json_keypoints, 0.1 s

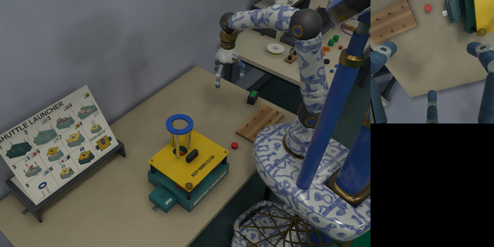R 459 59 1102, -2 0 -100, 64 77 -1, 117, tips 0 -67 147, 57 33 147, -58 33 147. Base. Camera -394 951 2022, 56 -44 -70, -62 -78 0
{"arm": {"points": [461.1, 58.9, 1222.3, 414.6, 6.1, 1103.3, 502.8, 111.3, 1101.4], "thumb": [0.0, -67.3, 147.0], "index": [57.3, 33.2, 147.3], "middle": [-57.6, 33.2, 146.8]}, "base": [0.0, 0.0, 0.000]}

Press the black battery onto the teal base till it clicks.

{"arm": {"points": [470.9, 10.4, 1222.6, 422.0, -40.9, 1103.7, 515.4, 60.4, 1101.5], "thumb": [0.0, -67.1, 146.9], "index": [57.4, 33.3, 147.1], "middle": [-57.7, 33.2, 146.7]}}
